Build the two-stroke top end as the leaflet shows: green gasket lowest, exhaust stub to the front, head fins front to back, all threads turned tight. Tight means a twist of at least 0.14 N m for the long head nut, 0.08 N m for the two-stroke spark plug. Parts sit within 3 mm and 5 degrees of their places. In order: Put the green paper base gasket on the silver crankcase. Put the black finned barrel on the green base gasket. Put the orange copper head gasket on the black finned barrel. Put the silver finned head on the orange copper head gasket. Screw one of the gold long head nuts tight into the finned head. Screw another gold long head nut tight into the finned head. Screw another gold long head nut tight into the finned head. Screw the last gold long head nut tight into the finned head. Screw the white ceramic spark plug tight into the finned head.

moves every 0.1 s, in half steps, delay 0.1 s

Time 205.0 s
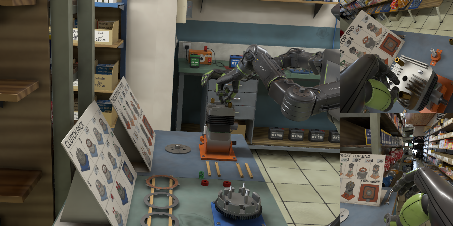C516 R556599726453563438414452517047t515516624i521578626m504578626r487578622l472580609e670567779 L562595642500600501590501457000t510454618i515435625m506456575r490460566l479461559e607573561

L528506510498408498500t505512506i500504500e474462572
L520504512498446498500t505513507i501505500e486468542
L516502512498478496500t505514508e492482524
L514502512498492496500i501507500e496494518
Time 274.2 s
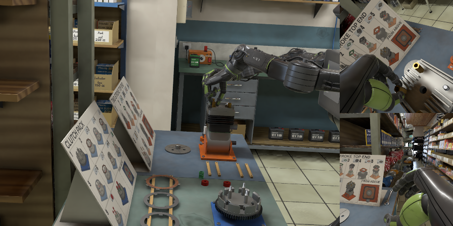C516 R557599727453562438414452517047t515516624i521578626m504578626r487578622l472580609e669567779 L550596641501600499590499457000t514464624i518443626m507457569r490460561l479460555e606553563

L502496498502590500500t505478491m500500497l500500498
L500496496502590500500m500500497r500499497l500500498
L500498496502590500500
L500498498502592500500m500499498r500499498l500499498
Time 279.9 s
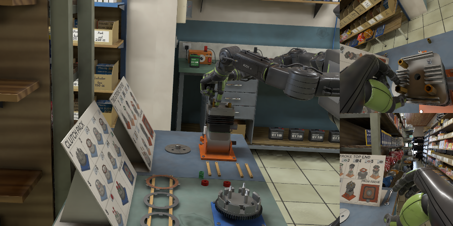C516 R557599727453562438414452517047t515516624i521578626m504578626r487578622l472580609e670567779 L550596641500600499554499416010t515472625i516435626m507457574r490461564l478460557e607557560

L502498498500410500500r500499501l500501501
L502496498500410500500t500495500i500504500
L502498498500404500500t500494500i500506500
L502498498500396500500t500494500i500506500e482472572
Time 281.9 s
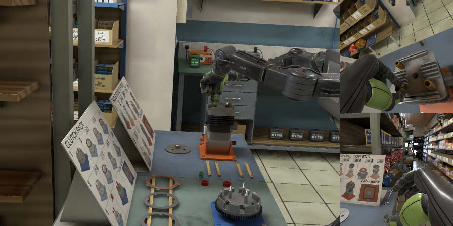C516 R557599727453562438414452517047t515516624i521578626m504578626r487578622l472580609e670567779 L550596641501600500525500403000t516465624i516443625m507456564r490459557l478459552e605560564

L502498500500576500500t500488496i502511496
L502496500500544500500t499500500i500501500r500500501l500500501
L502496498500520500500t498502500i500498500
L504498496498510502500t498503500i499496500
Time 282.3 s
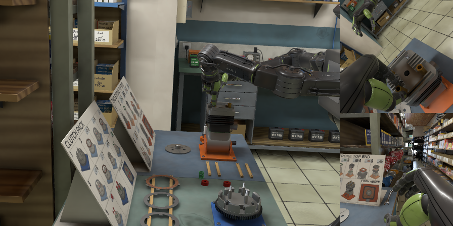C516 R557599727453562438414452517047t515516624i521578626m504578626r487578622l472580609e669567779 L549596641501600500475500403001t518466624i516443625m507455564r490458556l478458551e601561579

L504498496498486502500t498504500i499494500m500500502r500500502l501501502
L502498496498448500500t498504499m500499504r500500504l501502503e512500442
L502498496498420500500m500500505r500501503l501502505
L506498496500412500500t499501500m499499504r500503504
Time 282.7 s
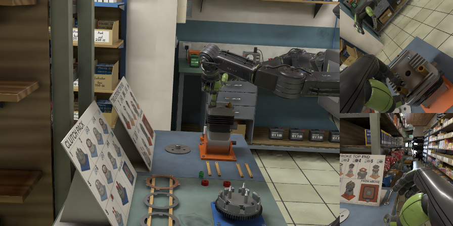C516 R556599727453562438414452517047t515516624i521578626m504578626r487578622l472580609e669567779 L549596641500600500486500401010t516471624i515437625m507455566r490459559l478459554e602561574

L506498496500412500500i500499500m499502505r500502504l500501504e522476440
L504498498500414500500m500502504l500500502
L504496500500414500500t500499500m500501504
L504498500500414500500r500499501l501500501
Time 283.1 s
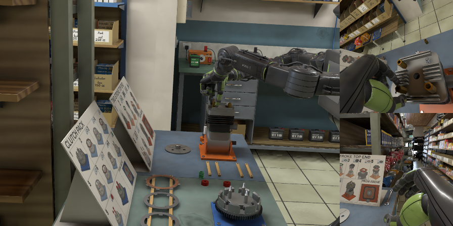C516 R557599727453562438414452517047t515516624i521578626m504578626r487578622l472580609e670567779 L550596641500600499548499412011t515472624i515435626m506457572r490461564l478461559e606556561

L502498498500414500500r500499501
L502498498500412500500r500499501
L502498498500424502500e492468534
L502498498500458502500r500500501
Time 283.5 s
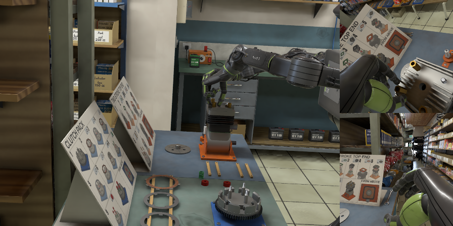C516 R557599727453562438414452517047t515516624i521578626m504578626r487578622l472580609e669567779 L550596641501600499587499451011t515471624i515435626m506457574r490460565l479461560e607548562

L502496498500486500500
hold
hold
L504500498500472500500
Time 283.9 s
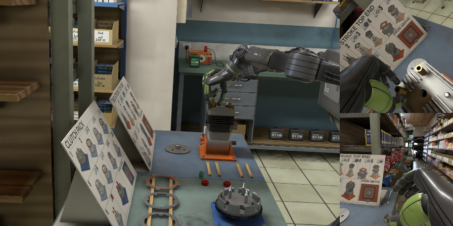C516 R557599727453562438414452517047t515516624i521578626m504578626r487578622l472580609e669567779 L550595641500600500597500477011t515471624i515435626m506457574r490460566l479461560e607546565

L504500498500444500500t499495500i500505500
L504500498500434500500
L502498498500436500500t500495500i500506500e488486556
L502498496500456500500t500495500i500506500
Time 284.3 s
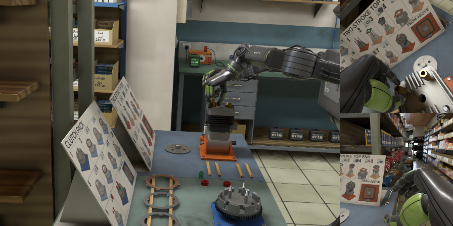C516 R557599727453562438414452517047t515516624i521578626m504578626r487578622l472580609e669567779 L550596641500600500600500509005t515468624i515438626m506457574r490460566l479461560e605544571

L502498496498478500500t500496500i500501500
L502498496498490500500t500499500i500504499
L504498496500498500500t501491497i502512496m500500499r500499499l500500499
L502498498500530500500t502482493i504520492m500500497r500500497l500500497
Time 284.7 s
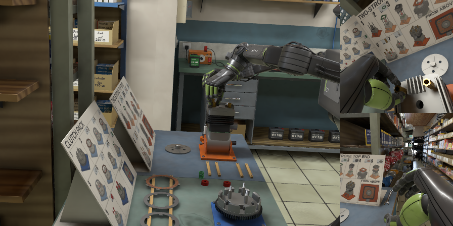C516 R557599727453562438414452517047t515516624i521578626m504578626r487578622l472580609e669567779 L550596641500600500595500531002t515466625i515440626m506457574r490460566l479461560e604543577

L502498498500564500500t502477491i504524490
L504498498502580500500t502478491m500500497r500500497l501500497
L504498498502582500500t503478491m500500497r500500497e514520444
L502498500502582500500t505478491i500523490m500500497r500500497l501499498
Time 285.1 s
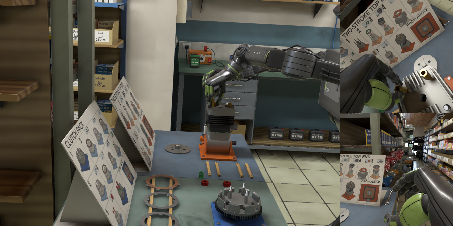C516 R557599727453562438414452517047t515516624i521578626m504578626r487578622l472580609e669567779 L550596640501600500600499493000t513464624i520443626m506456571r490460563l479461557e606545568

L502496500502584500500t507479491m500500497r500500497l500500498
L502496498502584500500
L502498496502584500500t508478491i502522490m500500497r500499497l500500498
L502498498502584500500e494534506
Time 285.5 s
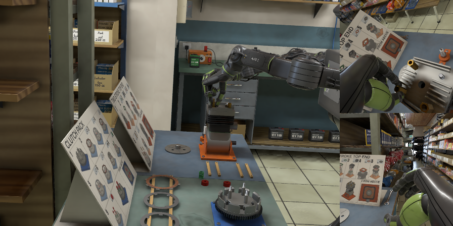C516 R557599727453562438414452517047t515516624i521578626m504578626r487578622l472580609e669567779 L550596641501600499578499437000t514464624i517443626m506456567r490460559l479461554e607551560

L502496498502584502500t502479492i502522490m500500497l500499498
L504496500502584502500m500499498r500499499
L504498498500584500500
L502498498500584500500
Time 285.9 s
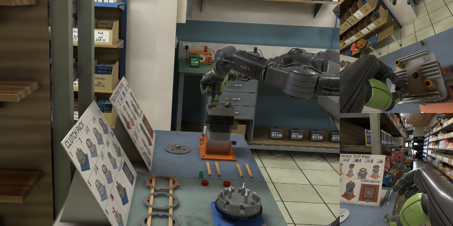C516 R557599727453562438414452517047t515516624i521578626m504578626r487578622l472580609e670567779 L550596641500600500527500404000t514462623i519445625m506456564r490459557l479460552e605558563

L500498498502578502500t504484494i500517492r500499499l500499499
L500498498502554502500t502494498i499506498r499500500l500499500
L500498498498526500500t501500500i501499500r500501500l500501500
L500498498498512500500t500501500i501498500l500501501
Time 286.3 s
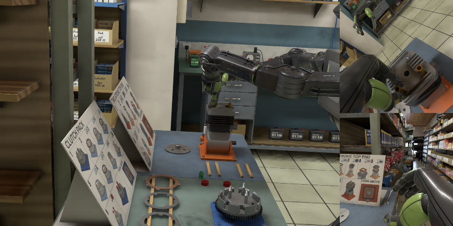C516 R557599727453562438414452517047t515516624i521578626m504578626r487578622l472580609e669567779 L550596641500600501475501403000t513465624i518444626m506455563r490458556l479459551e601561577

L500498498498502502500t500503499i501496499
L502498496498468502500t501505499i498493499m500501505r500501502l500500503e508496460
L504498494498432500500t502506500i497493500m500500506r500501506l500501503
L506498494498414500500t502503501m500500506
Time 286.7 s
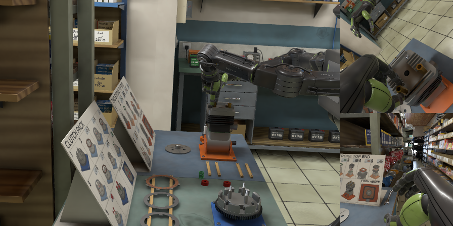C516 R556599727453562438414452517047t515516624i521578626m504578626r487578622l472580609e669567779 L549596641500600500479500402006t513469624i519439625m506456565r490459557l478460553e601560577

L506496496500410500500i498499500m500500506l501501504e524480430
L504496498500412502500t500499500m500501504r500500502
L504498500500414502500t500499500i499501500m500500502r500500502l500500503
L504500500502414500500m500500501r500500502
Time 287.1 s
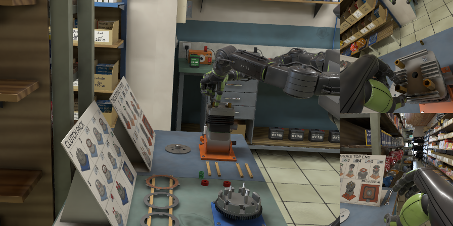C516 R557599726453562438414452517047t515516624i521578626m504578626r487578622l472580609e670567779 L550596640501600499534499406011t515472624i516435625m506456572r490460563l479461557e606556561

L502498498502414500500m500500501r500500502l500500501e504456504
L502498498500412500500
L502498498500410500500t500497500i500503500
L502500498500404500500t500495500i500505500e486468558
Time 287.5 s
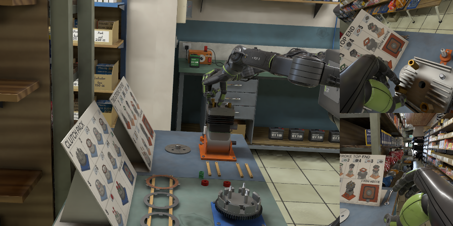C516 R557599727453562438414452517047t515516624i521578626m504578626r487578622l472580609e669567779 L550596640500600500587500451010t515471624i515435625m506457574r491460565l479461559e608547561

L502498498500398500500i500505500
L502496500500422500500t500496500i500505500
L504496500498460500500t500496500i501505500
L504498496498482498500t500499499i500503499
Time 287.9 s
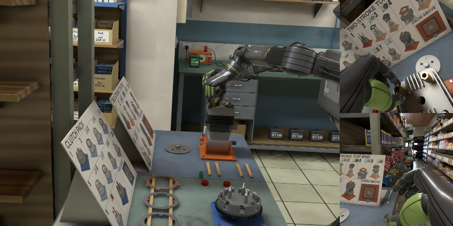C516 R557599727453562438414452517047t515516624i521578626m504578626r487578622l472580609e669567779 L550596641500600501599500515003t515467624i515440626m506457574r490460565l479461559e605542573

L504498496500492498500t502490497i502511496m500500499r500499499l500499499
L504498496500522500500t502482493i503519492m500500497r500500497l501500497
L504498498500558500500t502478491i504522490l501500497e510506456
L504498498502578500500t502479492m500500497r500500497l501500497
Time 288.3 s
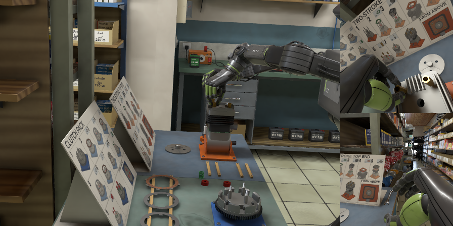C516 R556599727453562438414452517047t515516624i521578626m504578626r487578622l472580609e669567779 L550596641500600500598500521001t515465624i516442625m506457573r491460565l479461558e605542573

L502496498502584500500i504522490m500500497r500500497l500500498
L502496500502584500500m500500497l500500498
L504496500502584500500t503479492m500500497r499500497l500499498e508528466
L504496498502584500500
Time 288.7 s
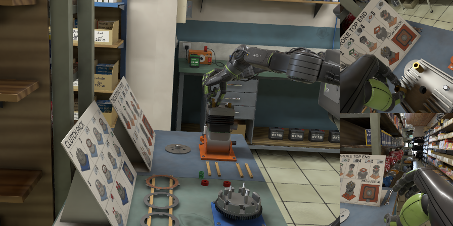C516 R557599727453562438414452517047t515516624i521578626m504578626r487578622l472580609e669567779 L550596641501600500591499458000t515464624i516442625m506456569r491460560l479461555e607547562

L502496498502584500500i504521491m500500497r500499498l500499498
L502496498502584500500
L502496498502584502500m500500497r500499498l500499498
L502498498502584502500
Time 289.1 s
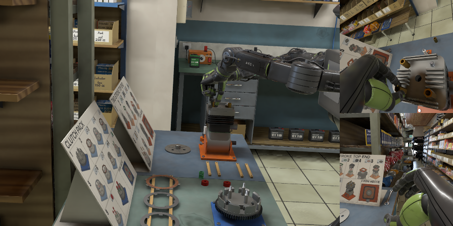C516 R557599727453562438414452517047t515516624i521578626m504578626r487578622l472580609e670567779 L550596641501600500550499413000t516463624i516444625m506456565r490459558l479460552e607554560

L502498498502582500500t501483493i503517493m500499499r500499499
L502498498500560500500t500492498i501508498
L502498498500532502500t499500500i500500499m500500501r500500501l500501501
L502498498500514502500t499501500i500498500r500501501
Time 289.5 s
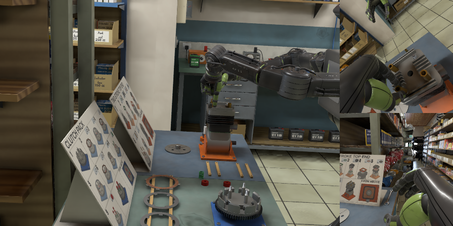C516 R557599727453562438414452517047t515516624i521578626m504578626r487578622l472580609e670567779 L550596641501600500501500400000t517465624i516443625m507456564r490459556l478459551e603560570

L502498496500506500500t499503499i500496499
L502498498498472500500t498504499i499495500m500501503r500500503l501501503e508488478
L502500498498428500500t498504500i499495500m500501505r500500504l501501503
L504498496498408500500m500500504e526462434
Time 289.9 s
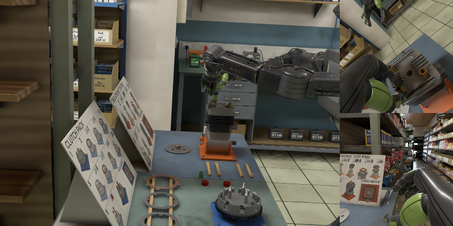C516 R556599727453562438414452517047t515516624i521578626m504578626r487578622l472580609e669567779 L549596641500600500499500400006t516469624i516438625m507456565r490459558l479460553e603559570

L506496496500410500500i500499500m500500506r500500505l500500505
L506498498502424502500r500500505
L504500500502454502500m500500502r500500502e508470492
L502498500m499499502r499500501
